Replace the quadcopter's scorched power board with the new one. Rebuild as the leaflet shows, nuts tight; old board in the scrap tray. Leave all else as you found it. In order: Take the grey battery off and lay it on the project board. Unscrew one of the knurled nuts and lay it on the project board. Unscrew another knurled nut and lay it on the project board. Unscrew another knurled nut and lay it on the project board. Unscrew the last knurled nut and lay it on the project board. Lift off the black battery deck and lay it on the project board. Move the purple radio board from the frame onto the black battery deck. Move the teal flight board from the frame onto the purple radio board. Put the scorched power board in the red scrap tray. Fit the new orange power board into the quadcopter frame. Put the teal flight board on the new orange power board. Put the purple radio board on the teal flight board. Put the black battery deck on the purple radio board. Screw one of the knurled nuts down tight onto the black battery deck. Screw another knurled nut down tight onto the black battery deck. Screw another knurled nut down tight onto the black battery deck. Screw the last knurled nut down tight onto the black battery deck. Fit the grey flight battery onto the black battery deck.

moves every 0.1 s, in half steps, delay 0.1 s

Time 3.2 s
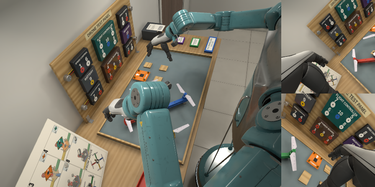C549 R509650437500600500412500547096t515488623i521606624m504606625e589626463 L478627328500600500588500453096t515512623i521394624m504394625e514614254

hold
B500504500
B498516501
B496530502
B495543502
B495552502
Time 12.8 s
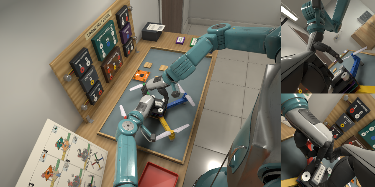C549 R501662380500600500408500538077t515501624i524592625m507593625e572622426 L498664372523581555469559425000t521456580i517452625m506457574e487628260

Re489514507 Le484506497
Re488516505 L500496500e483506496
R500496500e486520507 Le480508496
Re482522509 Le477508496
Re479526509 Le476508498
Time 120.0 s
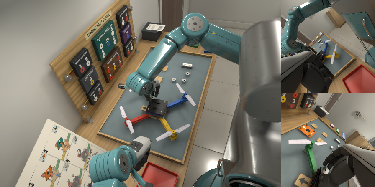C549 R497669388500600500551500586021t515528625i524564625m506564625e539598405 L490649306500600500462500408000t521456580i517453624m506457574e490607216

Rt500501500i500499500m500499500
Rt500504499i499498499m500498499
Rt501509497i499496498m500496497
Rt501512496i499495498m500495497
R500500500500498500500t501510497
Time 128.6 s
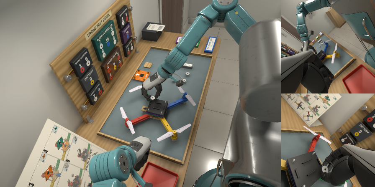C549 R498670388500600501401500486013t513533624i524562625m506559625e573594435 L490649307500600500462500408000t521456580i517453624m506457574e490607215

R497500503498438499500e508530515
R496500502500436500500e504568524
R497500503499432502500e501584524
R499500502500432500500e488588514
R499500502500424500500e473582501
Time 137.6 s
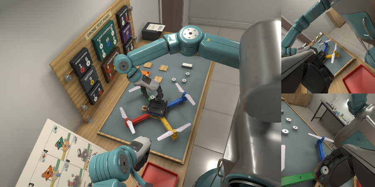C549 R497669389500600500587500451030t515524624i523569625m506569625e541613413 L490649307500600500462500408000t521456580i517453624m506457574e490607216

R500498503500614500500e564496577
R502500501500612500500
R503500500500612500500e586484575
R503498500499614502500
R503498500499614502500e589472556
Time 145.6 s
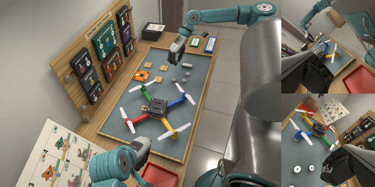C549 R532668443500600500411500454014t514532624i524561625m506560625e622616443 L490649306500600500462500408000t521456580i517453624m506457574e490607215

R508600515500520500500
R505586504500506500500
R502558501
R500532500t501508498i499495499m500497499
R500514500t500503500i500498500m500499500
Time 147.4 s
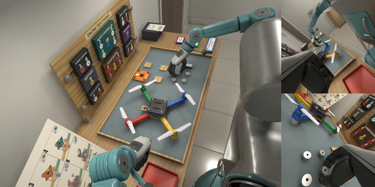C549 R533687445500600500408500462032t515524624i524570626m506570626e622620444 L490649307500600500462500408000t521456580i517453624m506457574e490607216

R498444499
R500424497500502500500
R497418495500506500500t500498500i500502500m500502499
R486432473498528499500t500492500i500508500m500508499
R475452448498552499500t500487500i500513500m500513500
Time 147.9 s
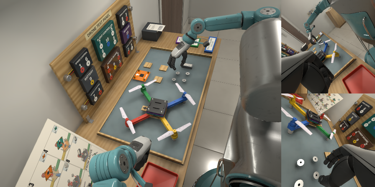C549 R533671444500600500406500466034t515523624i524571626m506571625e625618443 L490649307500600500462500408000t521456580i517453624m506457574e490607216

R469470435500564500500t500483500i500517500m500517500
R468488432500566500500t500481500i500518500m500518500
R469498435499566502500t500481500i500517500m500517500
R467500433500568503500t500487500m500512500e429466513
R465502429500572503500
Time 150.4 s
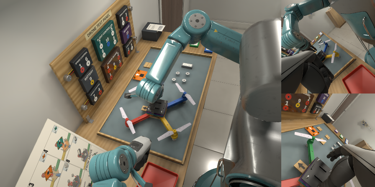C549 R502666379501600502533498595092t515493624i524601626m507600625e539594402 L490649307500600500462500408000t521456580i517453624m506457574e490607216

Ri500501500
Rt500499500i499502500m500501500
Rt500497499i498504499m499503500
Rt500495499i498505499m498505500
Rt500495499i498504499m498505500
Rm498504500
Rm499502500
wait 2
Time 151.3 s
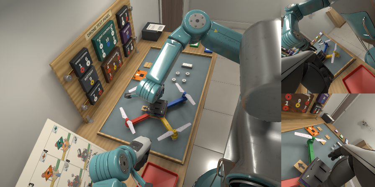C549 R502666379501600502533498595096t515488623i521605625m504606626e539594402 L490649307500600500462500408000t521456580i517453624m506457574e490607216

R501518498t500506502i500495501m500495500
R503534497i500495501
R501536498
R501528498t500503501i500504499m500501500
Rt500507501i500503499m500500501
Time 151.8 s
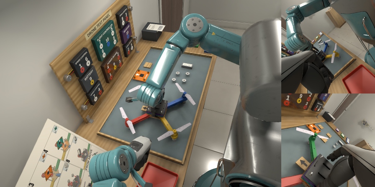C549 R502673379501600502533498595091t515493625i521596627m504601625e538597402 L490649307500600500462500408000t521456580i517453624m506457574e490607216

R500504500t500500499m500498500
Rt500502501i500501500
Rt500497499i500500499m500500499
Rt500505499i500495499m500496499
Rt500508499i500490499m500490499
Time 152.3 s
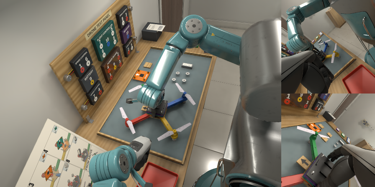C549 R502674379500600502533498595088t515496625i521598626m504600625e538598402 L490649307500600500462500408000t521456580i517453624m506457574e490607216

Ri500489500m500488500
Rt500504499i500495500m500489500
Rt500502501i500498501m500501501
Rt500509502i500495501m500501501
Rt500515502i500492501m500499500
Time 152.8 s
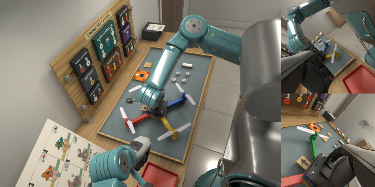C549 R502674379501600502533498595078t515500624i521592625m504592625e538598402 L490649307500600500462500408000t521456580i517453624m506457574e490607216

Rm500497500
Ri500490500m500495499
hold
Rt501512500
Rm500496500
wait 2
R500502497
hold
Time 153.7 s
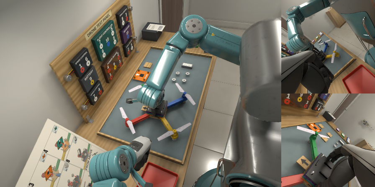C549 R502674379501600502533498595076t515502625i521592625m504592625e538599402 L490649307500600500462500408000t521456580i517453624m506457574e490607216

hold
R498496499
R498490499
R500486500
R500482500
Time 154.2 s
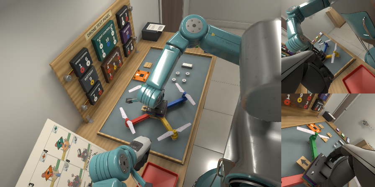C549 R502672379501600502533498595076t516502625i521592625m504593625e538598402 L490649307500600500462500408000t521456580i517453624m506457574e490607216

R498476499
R498472499
R500482500
R502494501501500498500
hold
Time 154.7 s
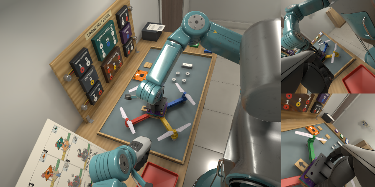C549 R502667379501600502532498595076t516502625i521592625m504592625e539595402 L490649307500600500462500408000t521456580i517453624m506457574e490607216

hold
R505500525
R509500555500502500500
R513498584e538488555
R515496604500502500500e549470551
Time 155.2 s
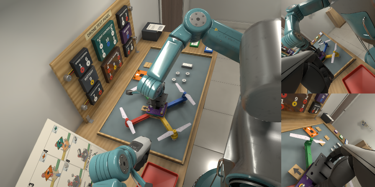C549 R504667389501600502533498594076t516502625i521592625m504592625e543594409 L490649307500600500462500408000t521456580i517453624m506457574e490607216

R517496613500504500500e553472552
R519496615
R519498615500502500500
R519498615
R517498613501504498500
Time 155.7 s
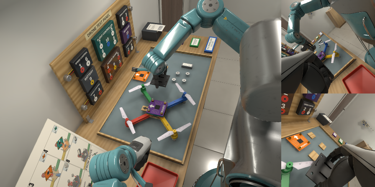C549 R509667420501600501535498593076t516502625i521592625m504592625e559592425 L490649307500600500462500408000t521456580i517453624m506457574e490607215

R519496612
R517498613
R517500613502502501500
R517510611502504501500
R516526602e531546531 Le500500500
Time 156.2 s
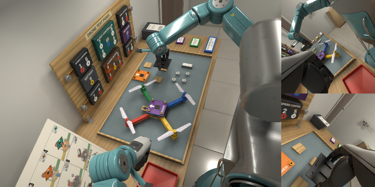C549 R513667451502600502538498592076t516502625i521592625m504592625e572596435 L490649307500600500462500408000t521456580i517453624m506457574e490607215

R510562569e517562527
R504590532e499568517
R501582508e491554508
R500560500
R500538497
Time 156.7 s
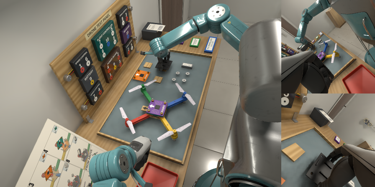C549 R515685461502600502539498592076t516502625i521592625m504592625e572610439 L490649307500600500462500408000t521456580i517453624m506457574e490607215

R500524497500500500500t500510501i499493501m501497500
R500512500t500503500i500498500m500499500
Rt500499500i500501500m500501500
Rt500499500i500501500m500502500
Rt500498500i500502500m500502500
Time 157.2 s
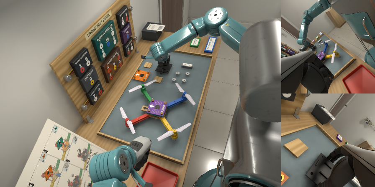C549 R515688460502600502539498592079t515500625i521593625m504594625e571612439 L490649307500600500462500408000t521456580i517453624m506457574e490607216

Rt500498500i500502500m500503500
Rt500495500i500506500m500506500
Ri500506500
hold
hold
hold
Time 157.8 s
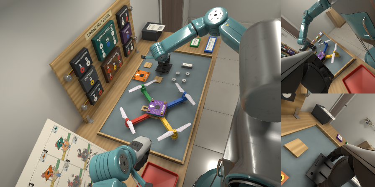C549 R515688460502600502539498592091t515494625i521600625m504600625e571612439 L490649307500600500462500408000t521456580i517453624m506457574e490607216

hold
R500470500
R500440500
R500420500
R499416492e511458496
R494426461e502460491
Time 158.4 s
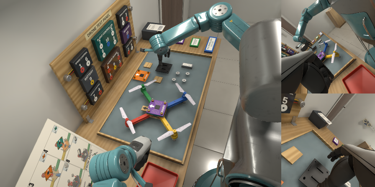C549 R515675460501600502539498592091t515494625i521600625m504600625e574608439 L490649307500600500462500408000t521456580i517453624m506457574e490607216

R488446424e484466484
R482472399500498500500
R480490384
R480500377498498499500
R480502377498496499500e442484460
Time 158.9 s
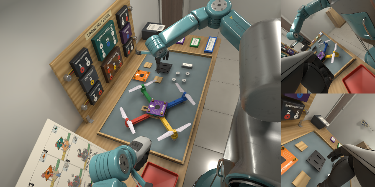C549 R511665436501600502537497593091t515494625i521600625m504600625e569600435 L490649307500600500462500408000t521456580i517453624m506457574e490607216

R479504378e435468443
R479502378500498500500e433474436
R480502377499498502500e436474431
R480504377497496500500e436478423
R479502378e442474410
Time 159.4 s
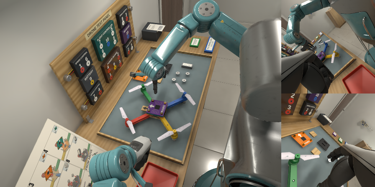C549 R505666400501600502534498594091t515494625i521600625m504600625e549593415 L490649307500600500462500408000t521456580i517453624m506457574e490607216

R481500385500498500500e450482414
R486502410500498500500
R491502443
R495502472
hold
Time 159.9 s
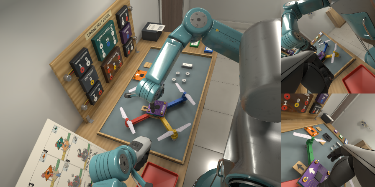C549 R502667379501600503533497594091t515494625i521600625m504600625e539592400 L490649307500600500462500408000t521456580i517453624m506457574e490607216

hold
hold
hold
R503522500499498502500
R503544500
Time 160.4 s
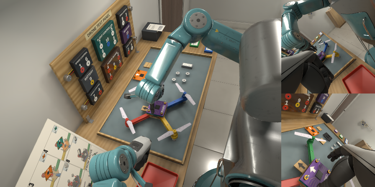C549 R502668379501600502533498594091t515494625i521600625m504600625e539593400 L490649306500600500462500408000t521456580i517453624m506457574e490607216

R500546500
R500536500
R500520500
hold
hold
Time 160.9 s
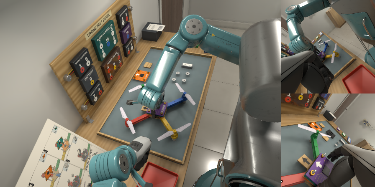C549 R502676379500600502532498595091t515494625i521600625m504600625e537597400 L490649307500600500462500408000t521456580i517453624m506457574e490607216

Rt500501500i500497500m500497500
Rt500507500i500491500m500491500
Rt500511500i500488500m500488500
Ri500489500m500488500
Rt499500500i500499500m500499500
Rt500502501i500498501
Rt500505501i500497501
